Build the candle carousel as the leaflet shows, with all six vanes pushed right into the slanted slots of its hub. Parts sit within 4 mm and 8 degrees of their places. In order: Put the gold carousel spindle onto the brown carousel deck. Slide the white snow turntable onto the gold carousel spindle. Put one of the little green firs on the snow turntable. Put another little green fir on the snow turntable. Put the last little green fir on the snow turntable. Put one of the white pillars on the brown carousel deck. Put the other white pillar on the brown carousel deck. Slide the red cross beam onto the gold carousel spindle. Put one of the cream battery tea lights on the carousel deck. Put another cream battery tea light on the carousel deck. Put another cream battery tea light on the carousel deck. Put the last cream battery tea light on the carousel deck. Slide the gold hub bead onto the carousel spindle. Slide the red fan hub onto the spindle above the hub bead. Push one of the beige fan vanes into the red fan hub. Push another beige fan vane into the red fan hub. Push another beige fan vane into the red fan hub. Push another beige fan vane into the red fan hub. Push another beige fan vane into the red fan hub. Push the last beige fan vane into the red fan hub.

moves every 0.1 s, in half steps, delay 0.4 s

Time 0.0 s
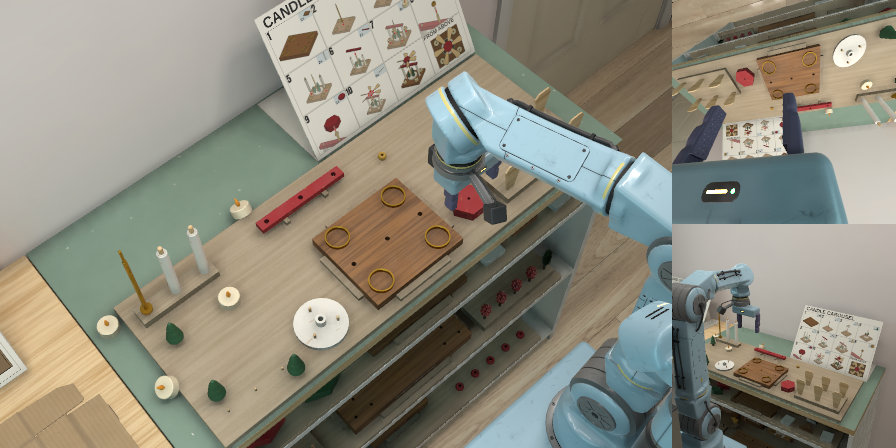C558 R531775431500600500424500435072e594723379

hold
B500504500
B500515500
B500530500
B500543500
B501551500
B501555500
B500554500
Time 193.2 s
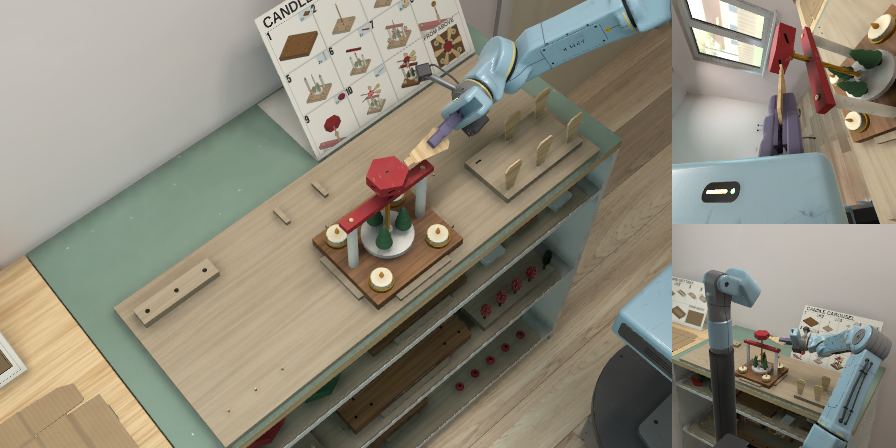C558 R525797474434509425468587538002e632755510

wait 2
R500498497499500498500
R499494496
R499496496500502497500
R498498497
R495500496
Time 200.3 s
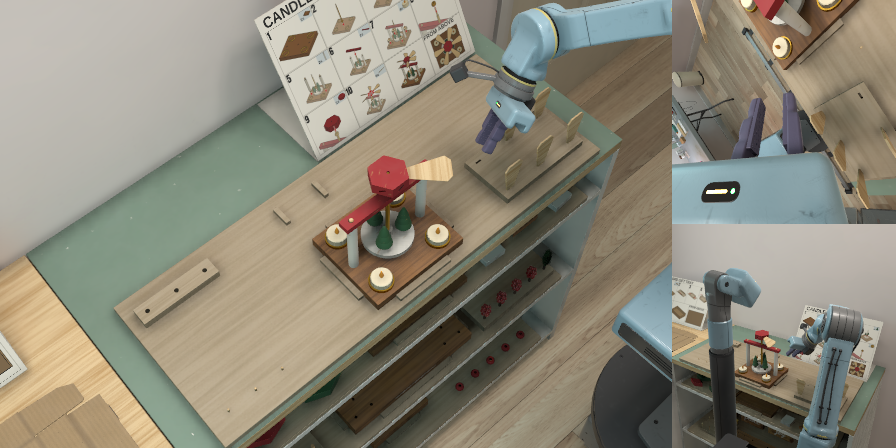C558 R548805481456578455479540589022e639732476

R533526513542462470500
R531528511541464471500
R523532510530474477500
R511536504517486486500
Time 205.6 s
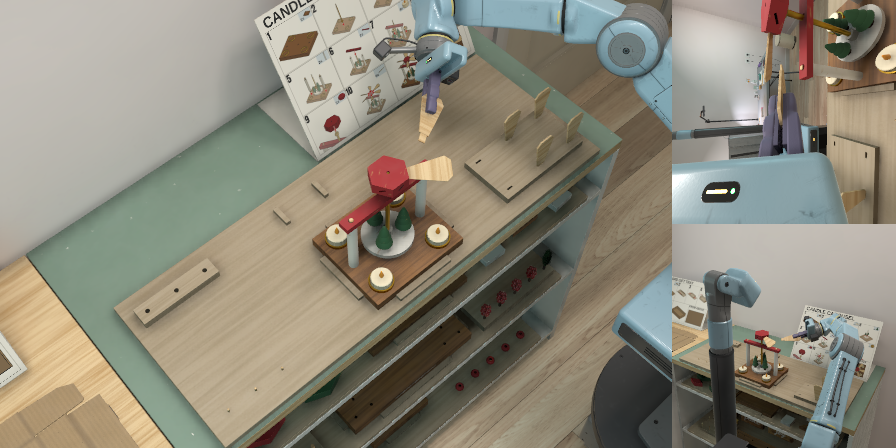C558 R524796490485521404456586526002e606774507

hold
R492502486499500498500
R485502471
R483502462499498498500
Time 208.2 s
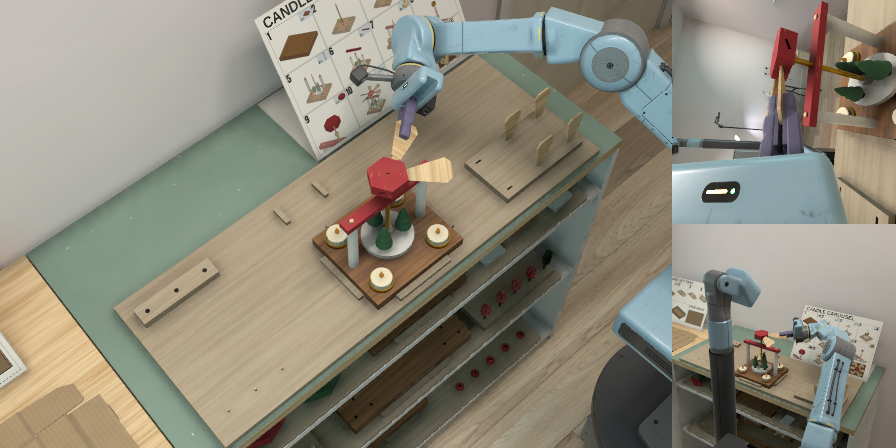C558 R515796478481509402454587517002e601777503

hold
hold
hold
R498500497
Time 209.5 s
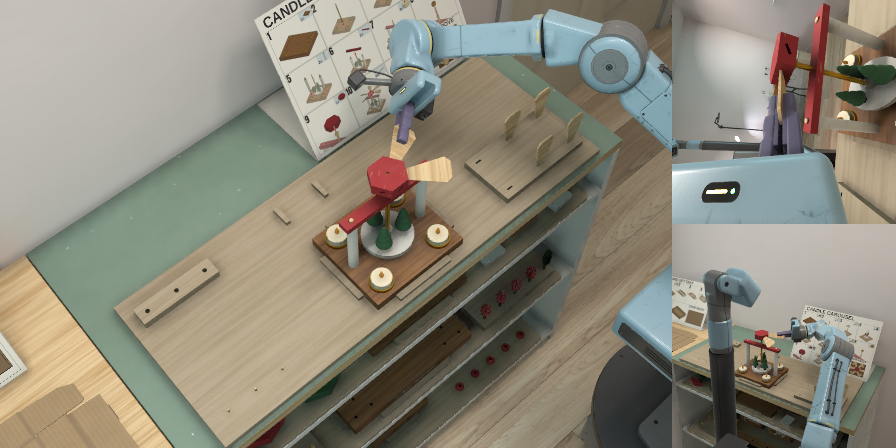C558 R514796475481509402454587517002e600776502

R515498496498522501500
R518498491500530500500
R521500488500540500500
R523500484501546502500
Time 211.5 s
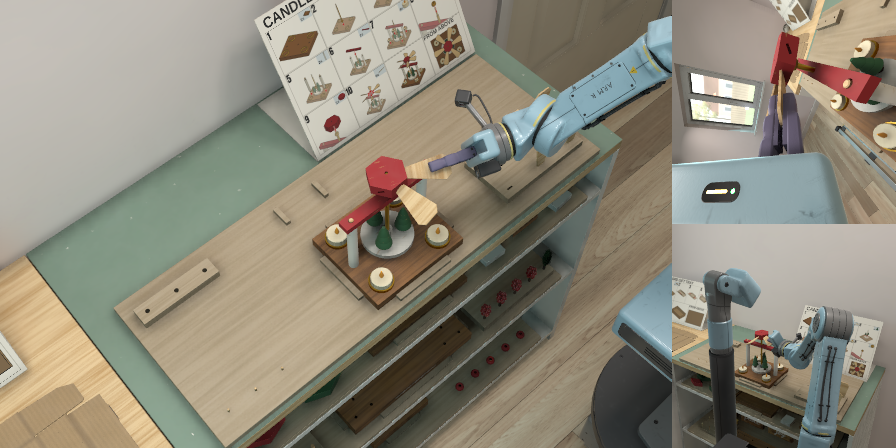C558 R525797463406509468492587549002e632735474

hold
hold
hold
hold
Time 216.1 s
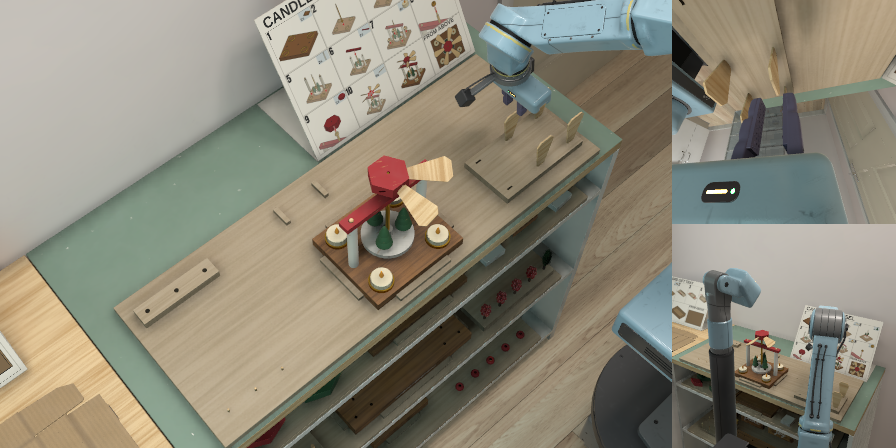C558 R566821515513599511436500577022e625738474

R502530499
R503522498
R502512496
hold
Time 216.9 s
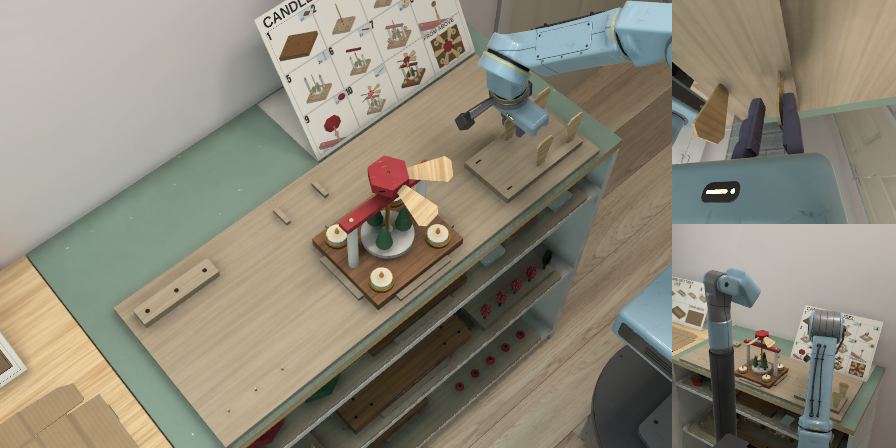C558 R567834513513598512436500577022e621741475

hold
hold
hold
hold
hold
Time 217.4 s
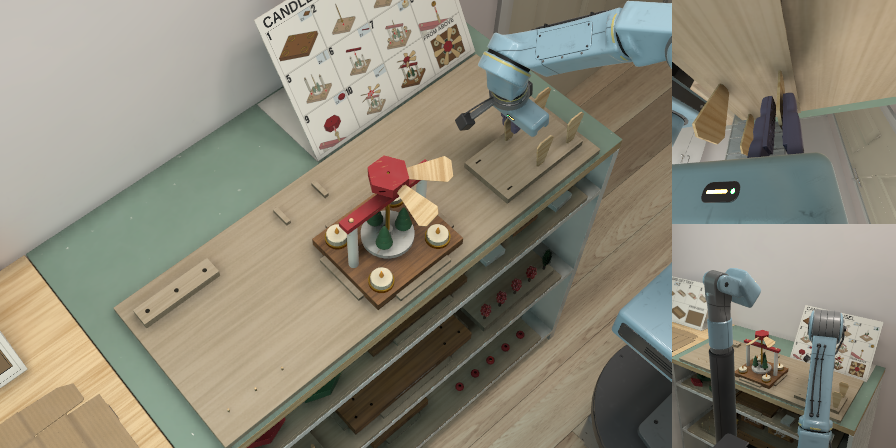C558 R567834513513598512436500577010e621741475

R498486501
R498472501498500501500
R497458500497500502500
R492446496491502502500
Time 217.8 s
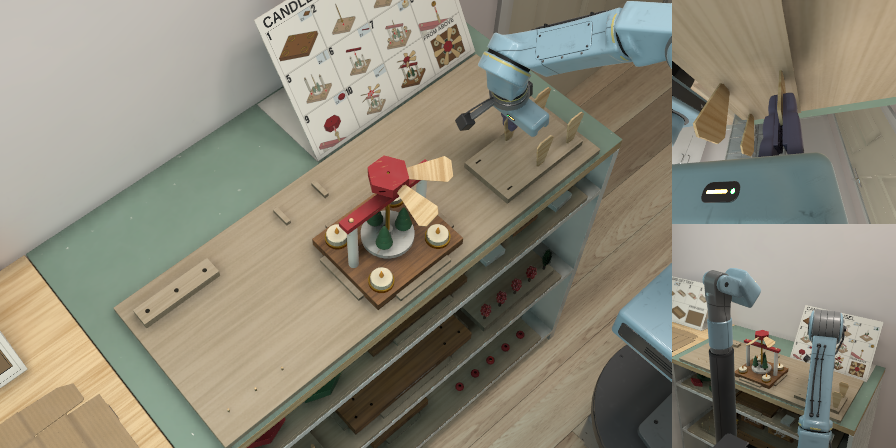C558 R567834513514598511436500577002e621741475

R474444482470510501500
R452446471448516502500
R440450468437516504500
R439448467434518506500
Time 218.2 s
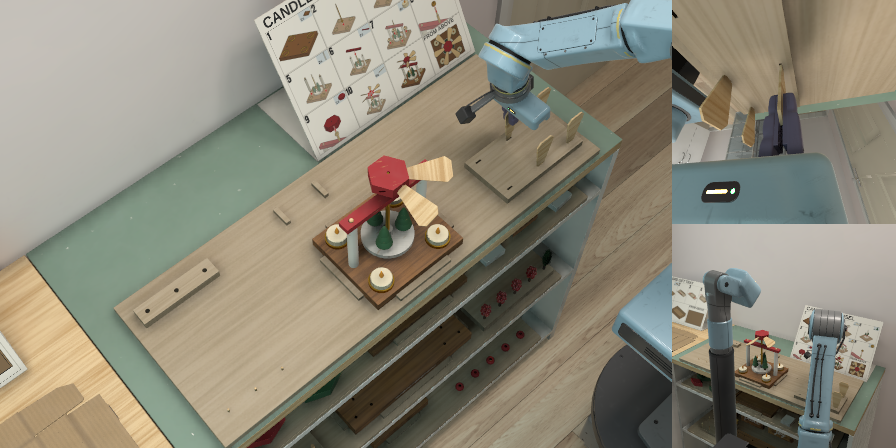C558 R567829513513599510436501577002e623739474

R437450465431518506500
R435450465431518506500
R431454467431518506500
R430458466431518506500
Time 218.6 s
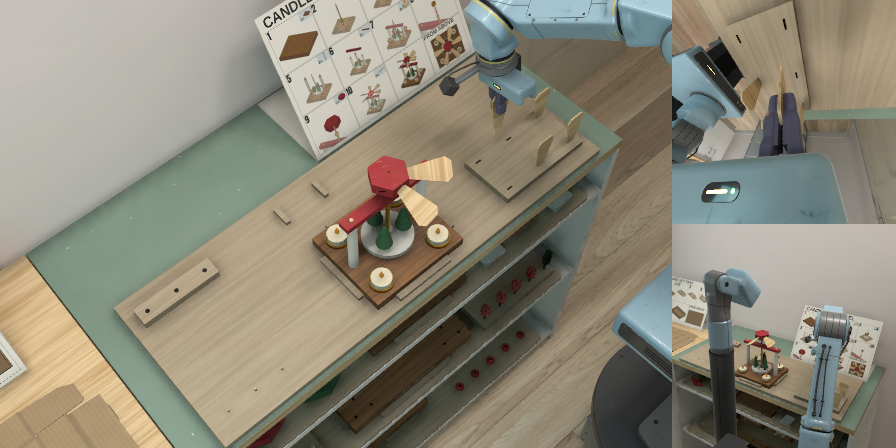C558 R558816508511597477443525578002e620744481

R427466465432518504500
R424470468432520504500e464572541
R423474469432520504500
R425476469435518505500
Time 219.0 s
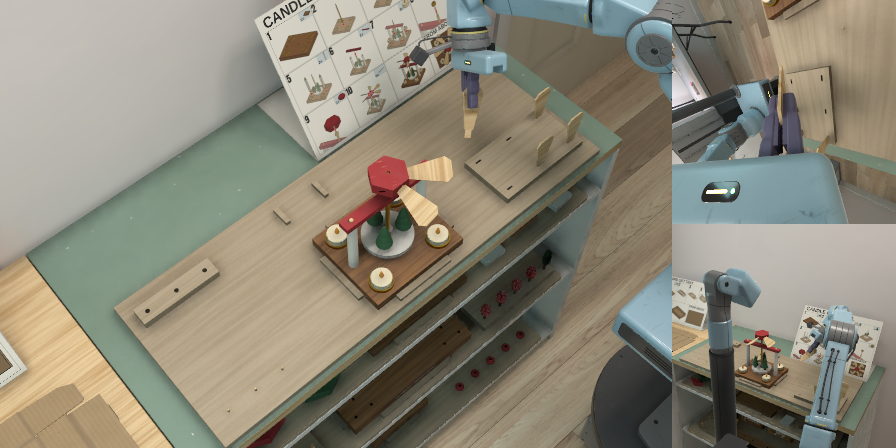C558 R544805501501574432452560564002e613756494

R443486466454512503500
R464496467476506501500
R484498479
R494502492497502500500
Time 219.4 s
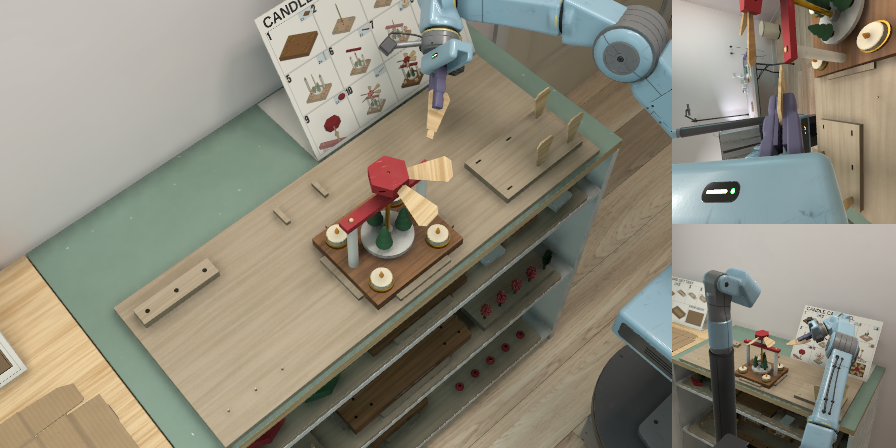C558 R530799495489538408456581539002e605771503

hold
hold
R493502485
R489502470
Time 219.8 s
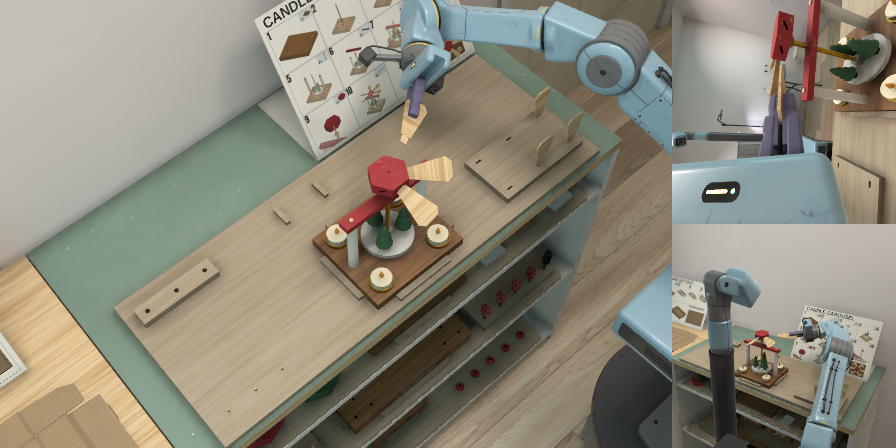C558 R519796488482511402456588518002e600777502

R487500464
R488500469498500501500
R492500481
R498500494
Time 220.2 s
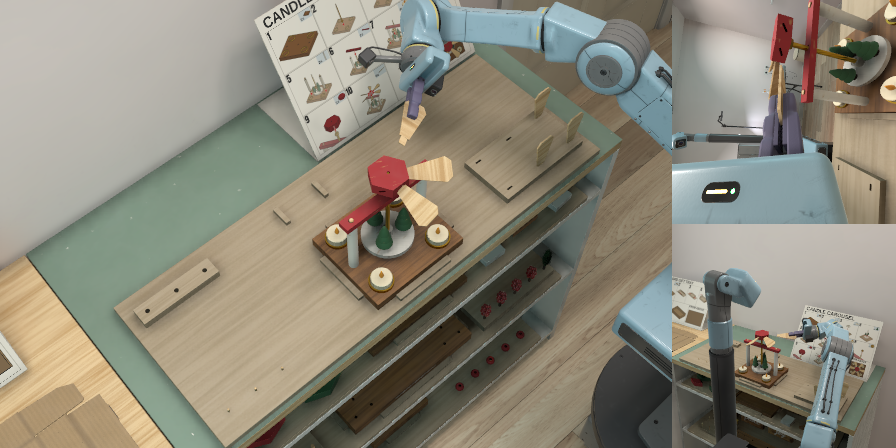C558 R518796487481510402457588518002e600776501

hold
hold
hold
hold
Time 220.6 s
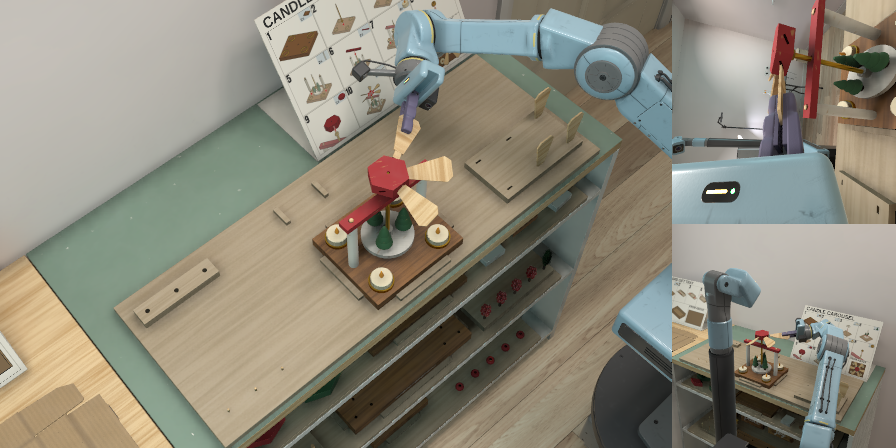C558 R516796481481510402456588517002e598775498

hold
R499500498502500503500
R498500497503500508500
R498500497
R498500497
R498500494
R498500494
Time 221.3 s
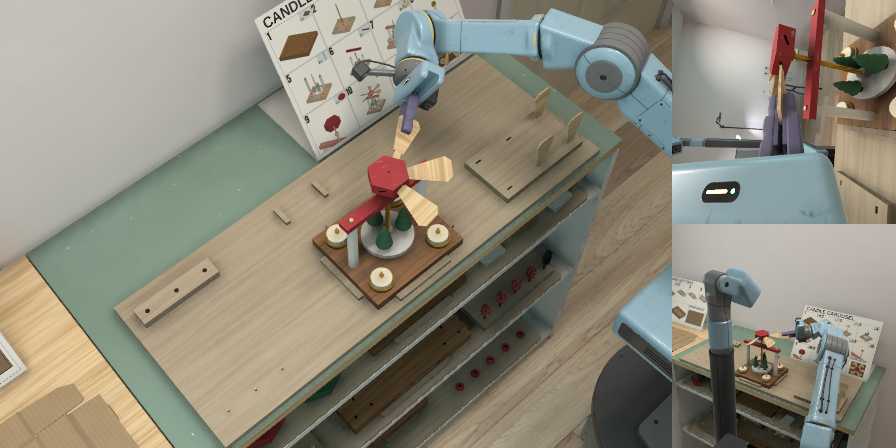C558 R516796481481510402455587518002e598775498

R498500494
R497500492
R498500491
R498500494
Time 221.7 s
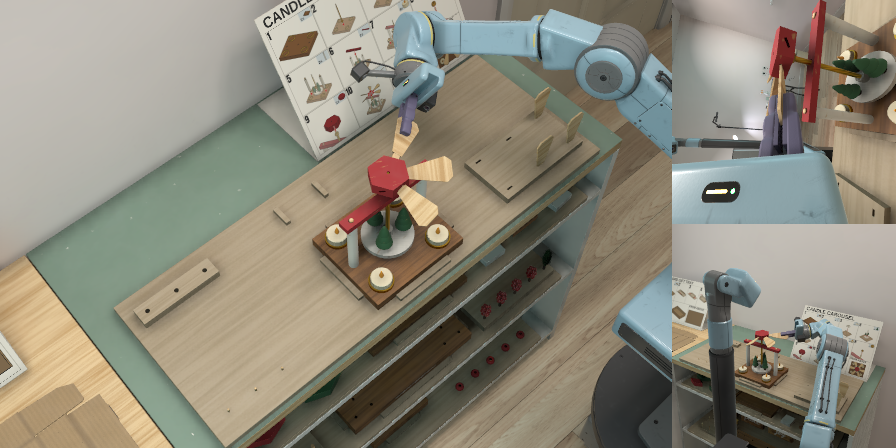C558 R515796479481511402453587519002e598774497

R498500497
hold
hold
hold
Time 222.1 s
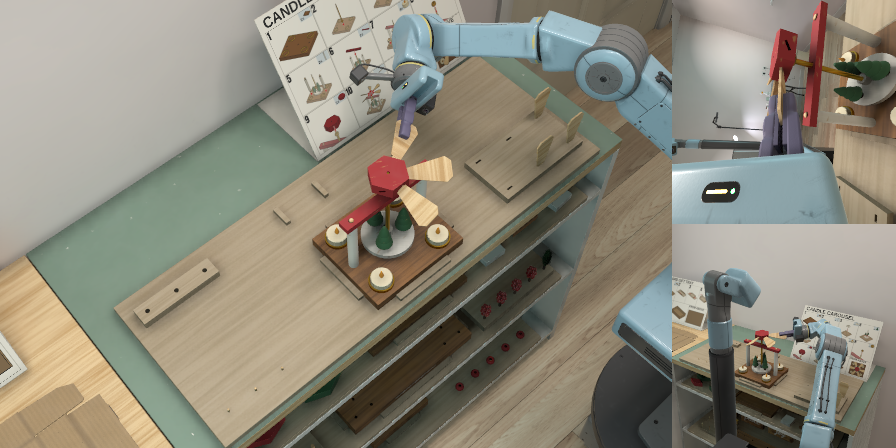C558 R515796478481511402454587519002e598774496

hold
R499500496
R498500494
R497500492
R497500492
R497500492
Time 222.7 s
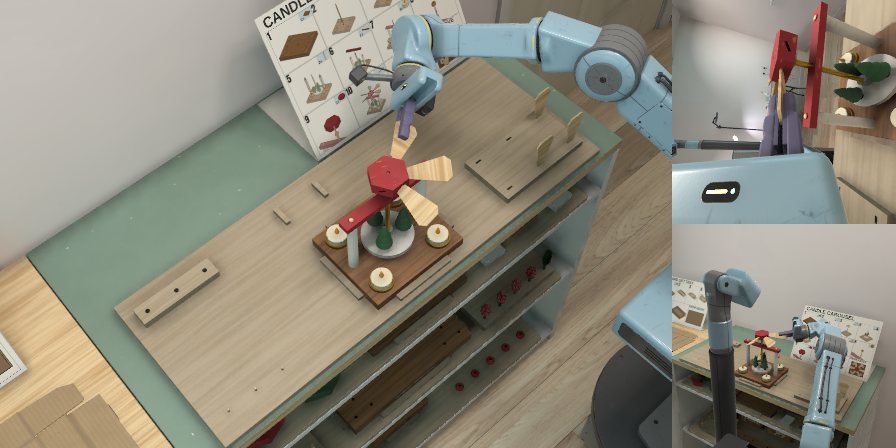C558 R514796478481511402454587519002e598774496

R498500494
R499502498
R500502503498500501500
R502502503498506501500
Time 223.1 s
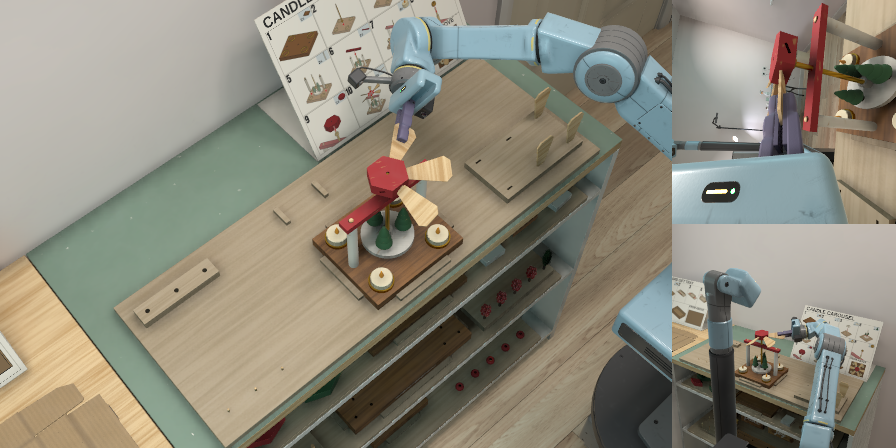C558 R514796476481511402454587519002e597774495

R507500499500512500500
R514498495500522500500
R517500492500532500500
R521500488500538500500
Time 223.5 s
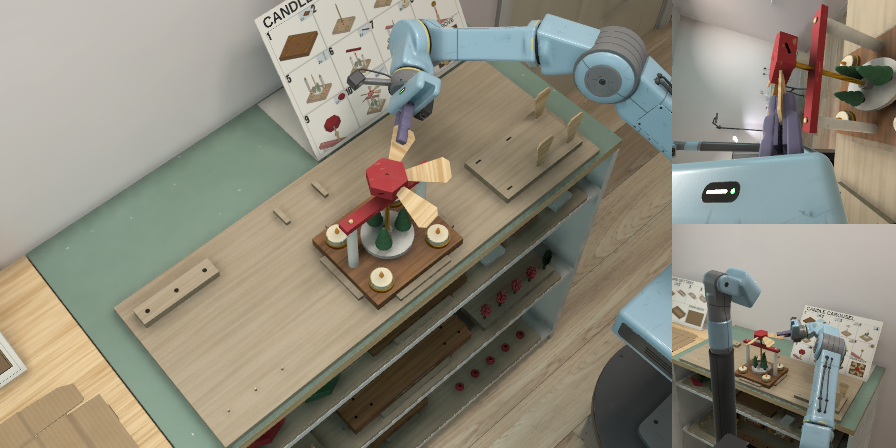C558 R513797476481510402453586518002e597774495

R523500484500544500500
R522498483500548500500
R523498477500554500500
R522500476498556501500
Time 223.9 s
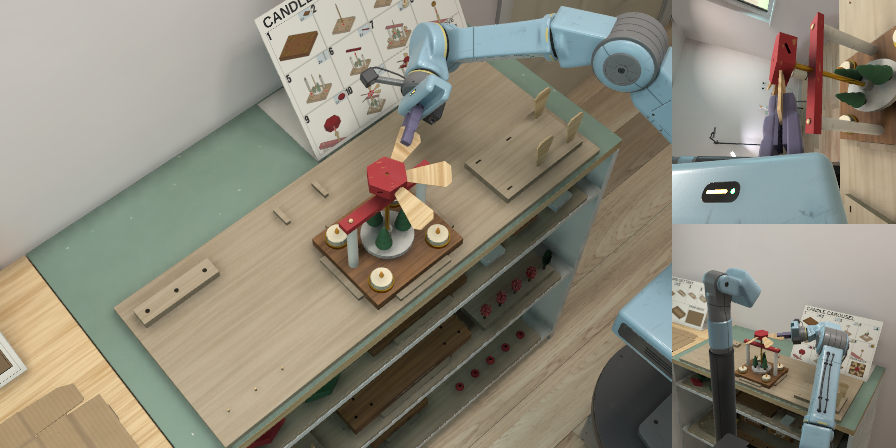C558 R516797475465509407457587525002e604763493

R518500474498552501500
R515500473500550500500
R512498476500544500500
R508498481500536500500
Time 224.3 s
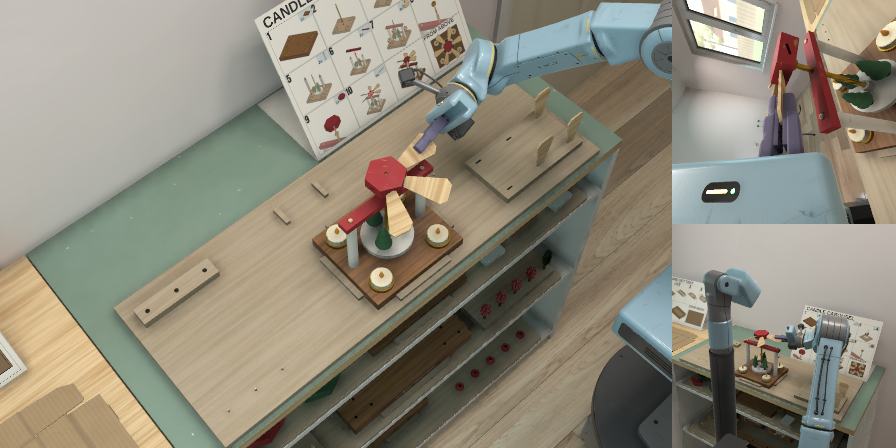C558 R521797471434509426469587539002e617746482

R503500488498526501500
R501500489498516501500
R499500496500508500500
hold
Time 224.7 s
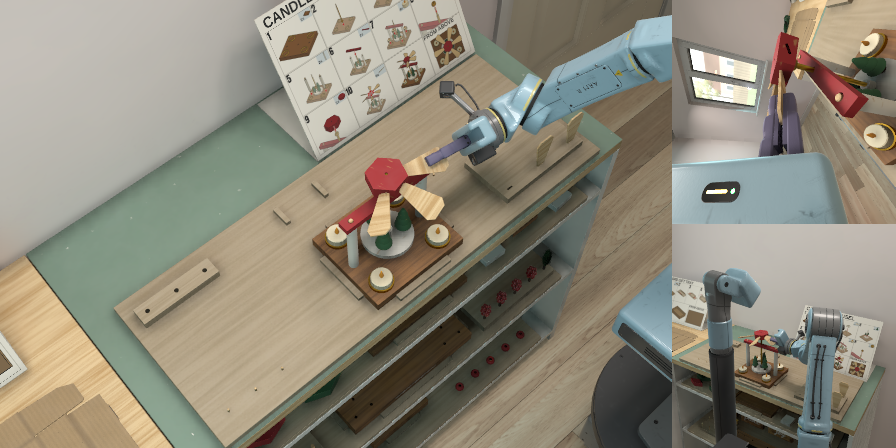C558 R525797465411510455485587548002e627736469

hold
hold
hold
hold
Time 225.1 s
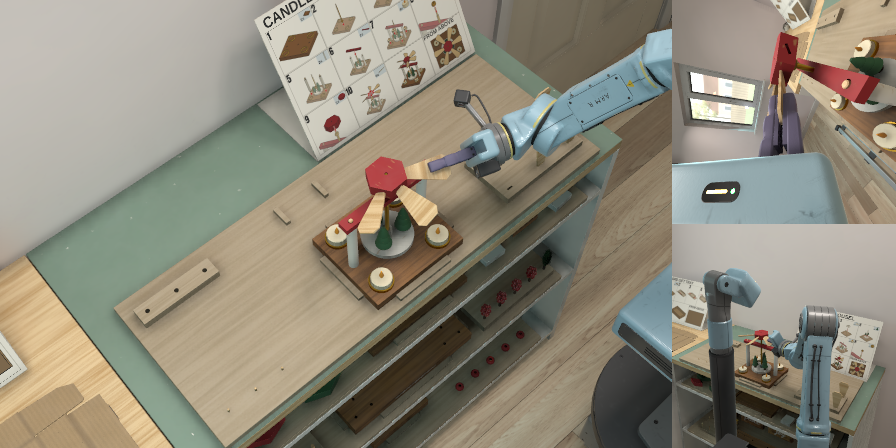C558 R525797463406510468492587549002e629734464

R500500500500500500519
hold
hold
hold
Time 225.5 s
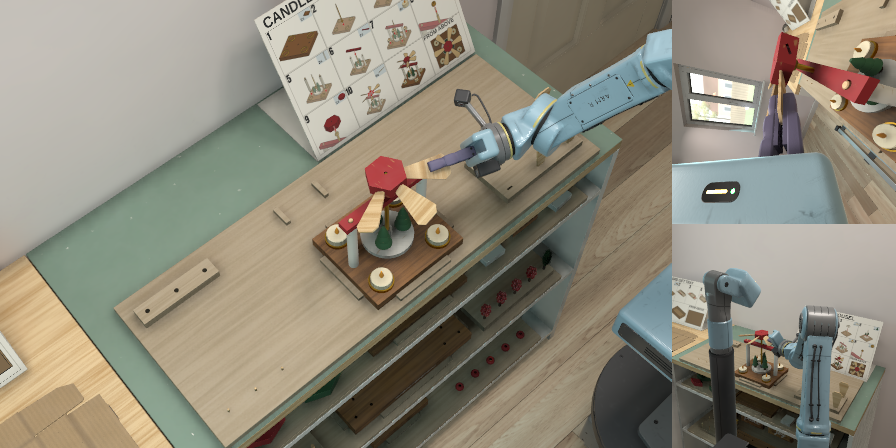C558 R525797463406510468492587549002e629734464

hold
hold
hold
hold
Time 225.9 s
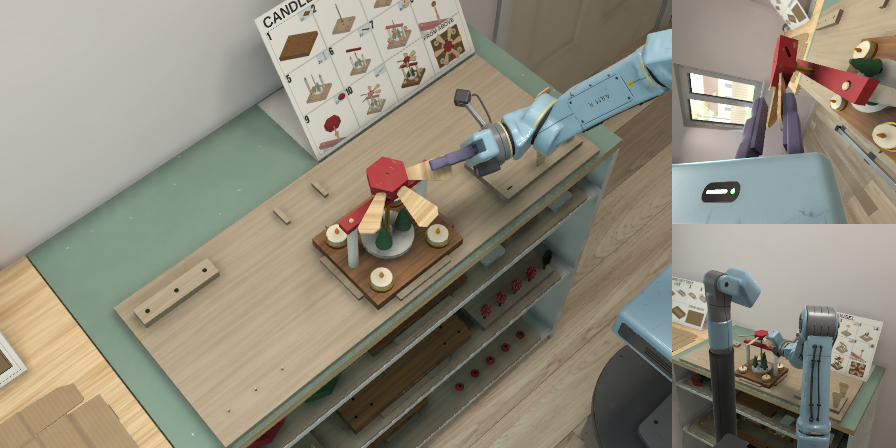C558 R525797463406510468492587549025e629734464

R500506503
R499512508
R504508518
R511496527
R522484541
R532476551502498499500
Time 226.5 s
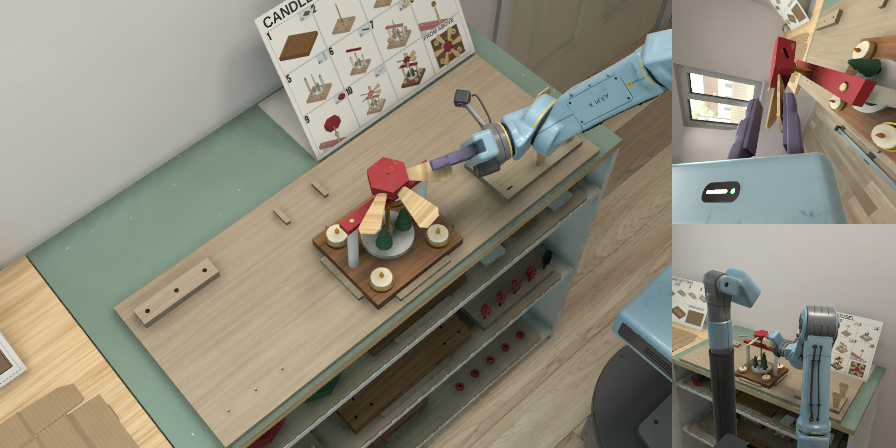C558 R525798463406510468492587549025e628734465

R539480550509492493500
R542492544520484487497
R543508532530474479500
R544522521538468473500
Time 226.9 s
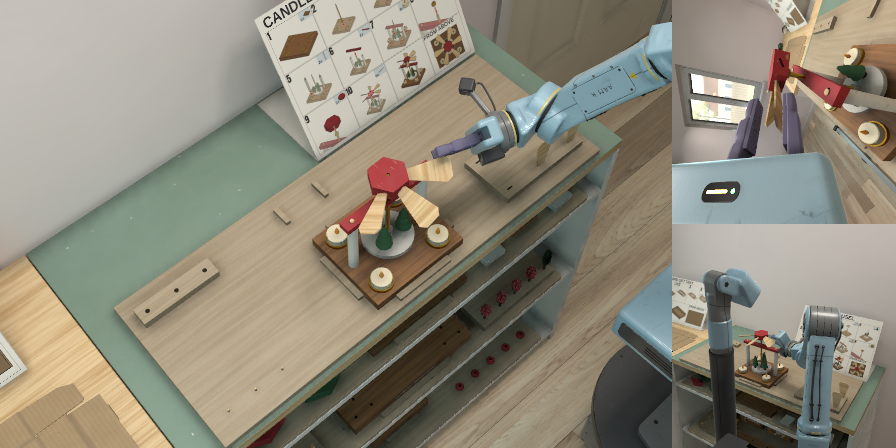C558 R528796471406510468492586550025e630734467

R546528517542464470500
R548530519542464470500
R548530523544464468500
R548530523544462468500
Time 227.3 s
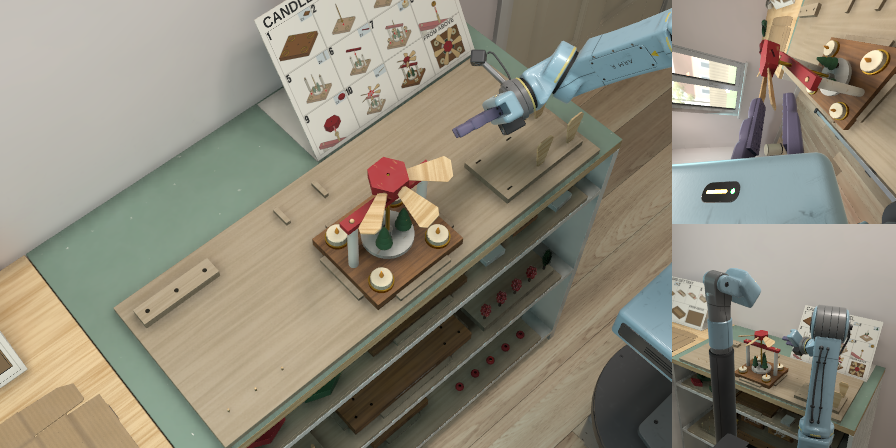C558 R538796479414527457493578563022e637731469

R550528522542462470500
R550528525544464468500
R550526525544464468500
R550526525544462468500
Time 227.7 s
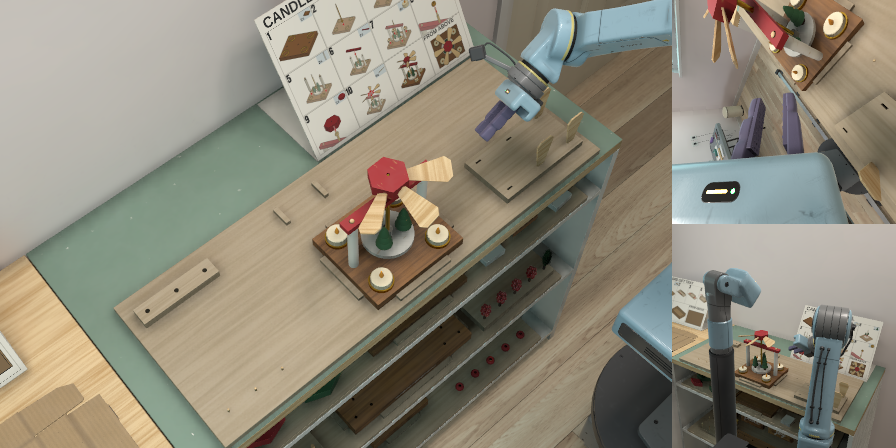C558 R549802484437559451488556582022e640731469

R551526526544462468500
R550524525544462468500
R548522526544464468500
R549522527544464468500
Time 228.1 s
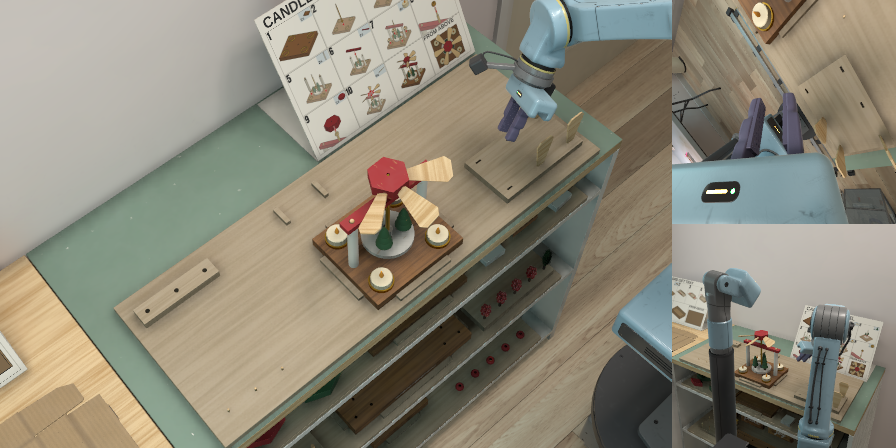C558 R560808489466585461474532591022e639731468

R547524527542464470500
R541528524538466473500
R527532515525476480500
R512534506513490490500
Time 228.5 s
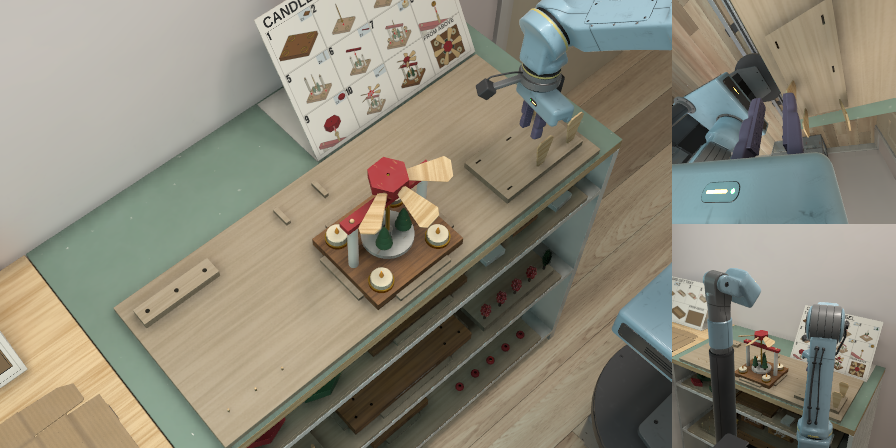C558 R571813496495599486453510588022e638730465

R503524500
R500508497502498499500
hold
hold
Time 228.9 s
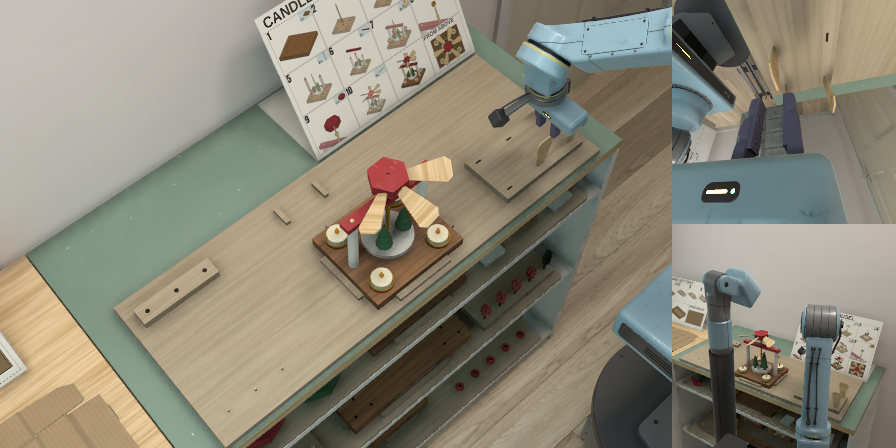C558 R578819500512599510436500577022e637730462

hold
hold
hold
hold
hold
